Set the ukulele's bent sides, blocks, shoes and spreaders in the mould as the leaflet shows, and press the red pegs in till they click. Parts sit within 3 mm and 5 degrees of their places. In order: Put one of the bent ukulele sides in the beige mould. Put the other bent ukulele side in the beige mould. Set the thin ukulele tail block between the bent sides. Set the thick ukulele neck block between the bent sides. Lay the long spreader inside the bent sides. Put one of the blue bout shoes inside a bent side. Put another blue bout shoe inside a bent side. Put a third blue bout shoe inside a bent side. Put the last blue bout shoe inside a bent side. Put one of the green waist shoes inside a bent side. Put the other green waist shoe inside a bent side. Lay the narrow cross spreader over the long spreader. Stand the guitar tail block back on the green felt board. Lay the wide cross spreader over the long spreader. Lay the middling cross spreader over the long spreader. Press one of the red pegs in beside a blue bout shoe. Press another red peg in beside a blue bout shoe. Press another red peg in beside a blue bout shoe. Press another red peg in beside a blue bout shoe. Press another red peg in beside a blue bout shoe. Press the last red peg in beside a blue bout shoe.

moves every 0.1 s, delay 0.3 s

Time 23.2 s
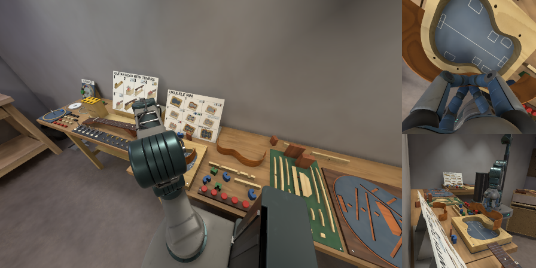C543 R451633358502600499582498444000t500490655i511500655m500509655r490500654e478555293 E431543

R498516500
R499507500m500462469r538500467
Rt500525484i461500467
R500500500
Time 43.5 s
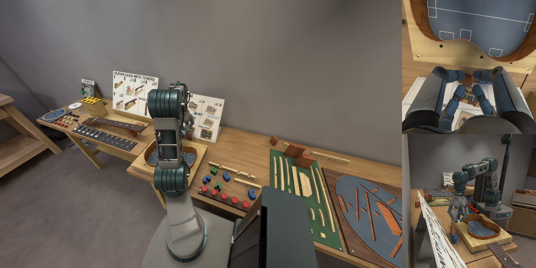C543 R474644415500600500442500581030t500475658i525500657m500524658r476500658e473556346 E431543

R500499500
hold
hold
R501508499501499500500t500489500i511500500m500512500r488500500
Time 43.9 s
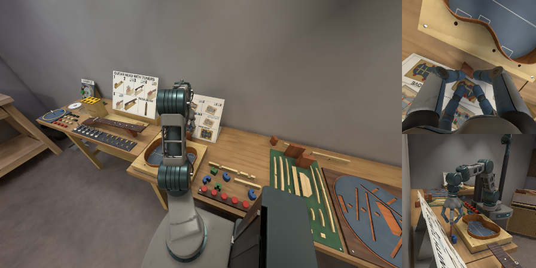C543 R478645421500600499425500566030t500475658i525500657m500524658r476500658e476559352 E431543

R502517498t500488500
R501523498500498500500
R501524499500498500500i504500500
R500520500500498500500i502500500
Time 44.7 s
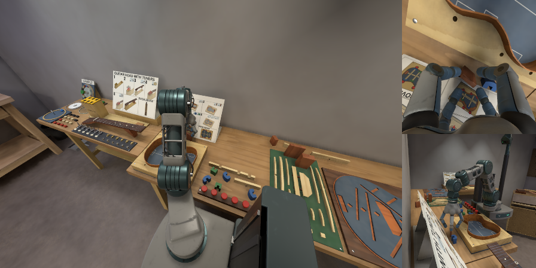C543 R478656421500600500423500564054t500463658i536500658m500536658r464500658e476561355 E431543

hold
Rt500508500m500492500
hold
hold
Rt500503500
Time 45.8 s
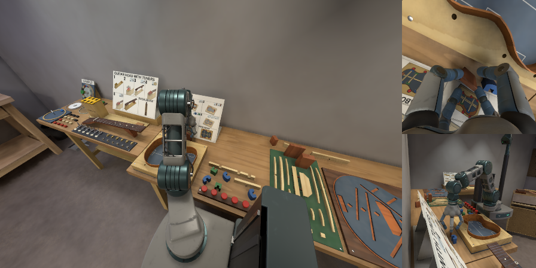C543 R478658421500600500423500564040t500471658i536500658m500530658r464500658e476561356 E431543

hold
hold
R500487500
R499473500500499499500
R496457497501494499500
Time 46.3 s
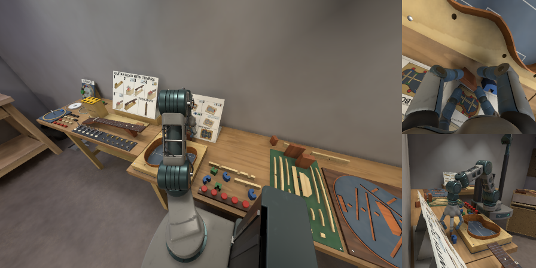C543 R478658421500600500423500564039t500471657i536500658m500529657r464500658e476561356 E431543

R490450493501487500500
R476457484501475500500
R464471475500463499500
R457485471501456499500
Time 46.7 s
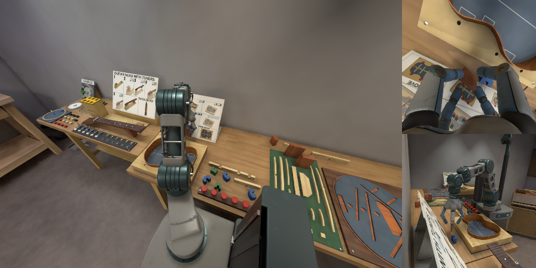C543 R477645420501600501419500559039t500471657i536500658m500529657r464500658e476559352 E431543

R459494472501455499500
R461499474501456500500
R461501475501456500500
R461501474501456500500
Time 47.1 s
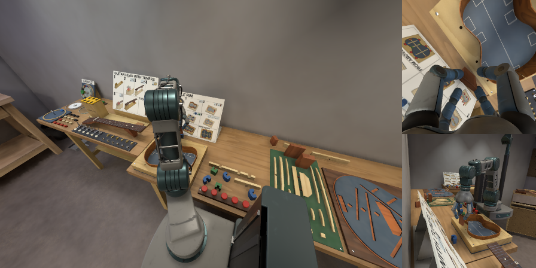C543 R463634410500600504400500510039t500471657i536500658m500529657r464500658e472553340 E431543

R461500473501456501500
R459503473501456501500
R459509473501457501500
R466524477500464501500
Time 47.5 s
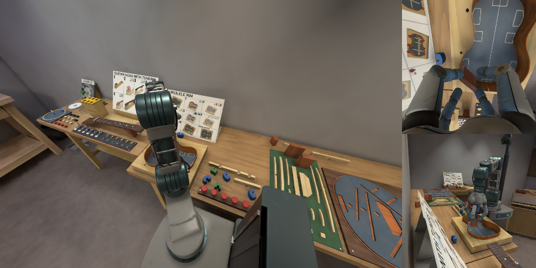C543 R446634400498600505415501448039t500471657i536500658m500529657r464500658e469551331 E431543

R476536484500473501500
R488535492500485501500
R496526497
R500514500
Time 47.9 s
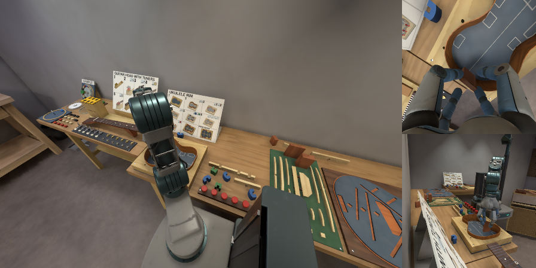C543 R431641389494600504456501410039t500471657i536500658m500529657r464500658e467551327 E431543

hold
R501500500
hold
hold
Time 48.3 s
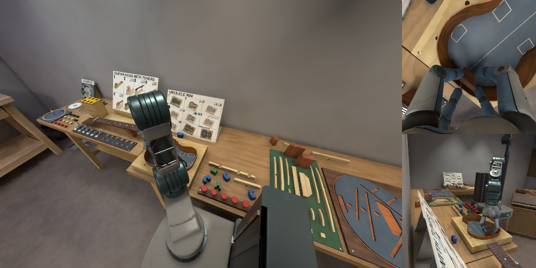C543 R428651388493600503464501407039t500471657i536500658m500529657r464500658e464552330 E431543

R495504502
R489508503499500501500
R488508504
R491507503
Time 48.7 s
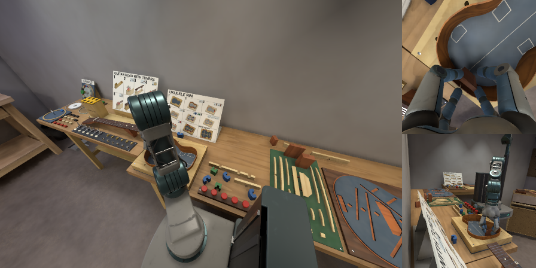C543 R428651388493600503464501407039t500471657i536500658m500529657r464500658e464551330 E431543

R494506502
R496505501
R498504501
R499504500
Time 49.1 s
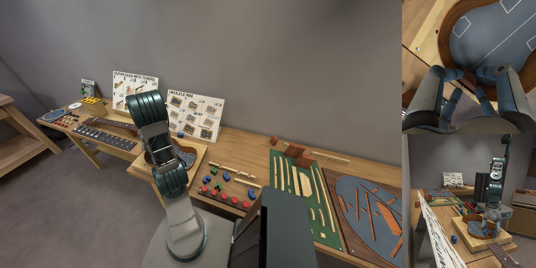C543 R424654389493600502464499407039t500471657i536500658m500529657r464500658e461553334 E431543

hold
hold
hold
Rt500494500m500505500
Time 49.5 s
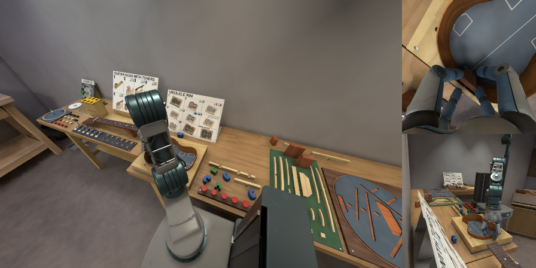C543 R423656390492600502464500407039t500471657i536500658m500529657r464500658e460553335 E431543

Rt500491500m500509500
Rt500488500m500510500
Rt500496500m500506500
Rt500502500m500499500
Rt500505500
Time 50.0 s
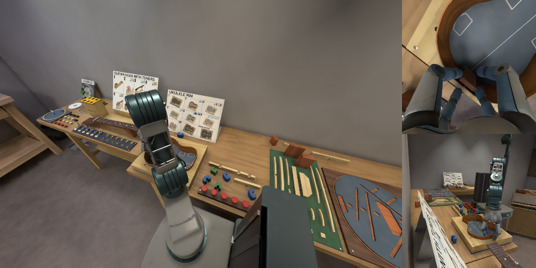C543 R423656390492600502464500407048t500466657i536500658m500533657r464500658e460553335 E431543

Rm500497500
hold
hold
R500497500
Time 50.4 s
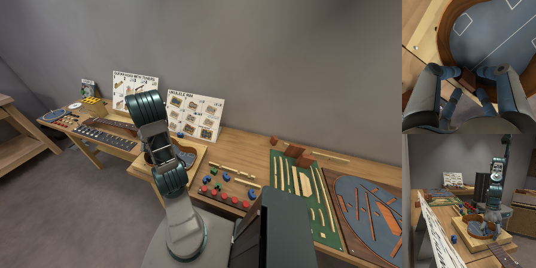C543 R423656390492600502464500407054t500464657i536500658m500536657r464500658e460553335 E431543

R500494500
R501491500
R501489500
R501486500
R501484499
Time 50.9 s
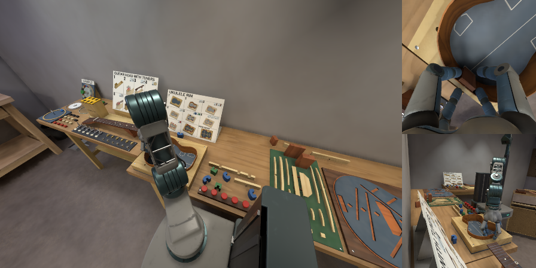C543 R423655390492600503464500407051t500465657i536500658m500535657r464500658e460553335 E431543

R501483499
R500484500
R500490500
hold
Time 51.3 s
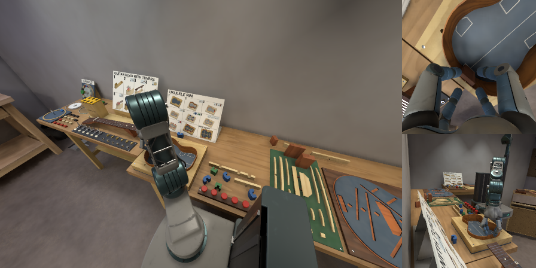C543 R424649389492600503464500407051t500465657i536500658m500535657r464500658e462552332 E431543

hold
hold
R506492500500502500500t500498500m500502500
R515486500500505500500
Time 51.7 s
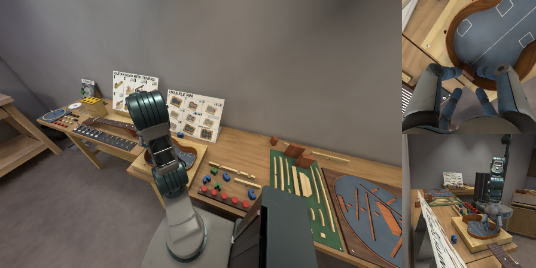C543 R424645389492600503464500407051t500465657i536500658m500535657r464500658e463552330 E431543

R532487499499512500500t500499500m500501500
R547495499498520500500
R558500498498526500500
R562502498498529500500
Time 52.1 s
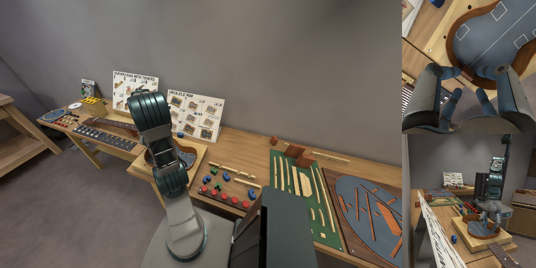C543 R428641389492600503459500409054t500463657i536500658m500536657r464500658e465551329 E431543

R563503499498532500500
R562503500498535500500
R562503502498537500500
R562503504497538500500
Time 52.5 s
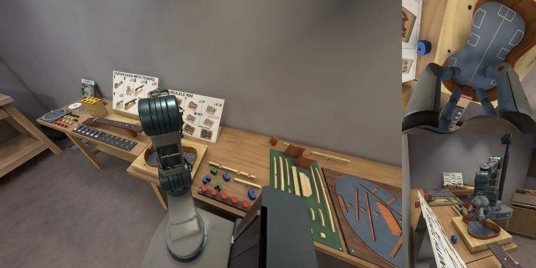C543 R452641389493600503428497431054t500464657i536500658m500536657r464500658e474550322 E431543

R562503508498539501500
R562503510498540501500
R562503512499540501500
R561503514499540502500
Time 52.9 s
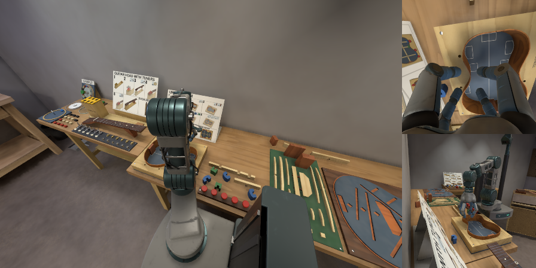C543 R478642390494600503403495478054t500464657i536500658m500536657r464500658e480550320 E431543

R560502516500539502500
R560502517500539502500
R559502519500538501500
R559503521500536501500
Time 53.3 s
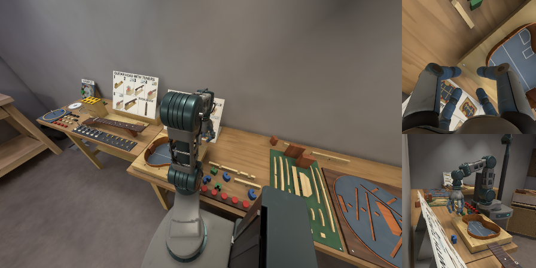C543 R504644395493600505407492536054t500464657i536500658m500536657r464500658e487550327 E431543

R558503521501534501500
R558502521502532501500
R556502520502529501500
R552502519501525501500
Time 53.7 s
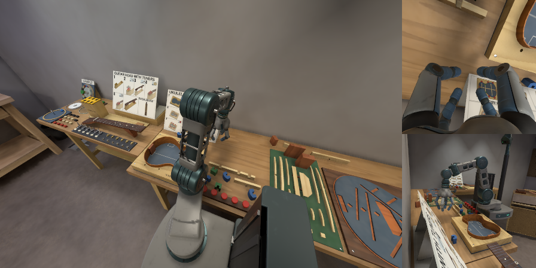C543 R529645403495600508440490579054t500464657i536500658m500536657r464500658e499553337 E431543

R541502515501518500500
R529501511501512500500
R515500506
R505500502501502499500
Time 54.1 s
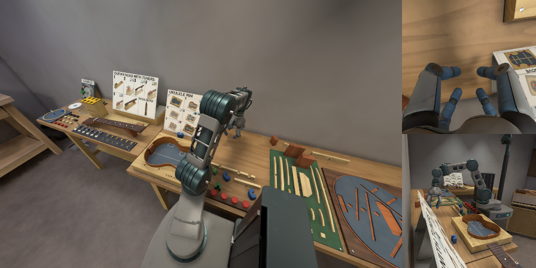C543 R552646411496599511476489596054t500464657i536500658m500536657r464500658e513559347 E431543

R500500500501500499500
hold
hold
B497500500
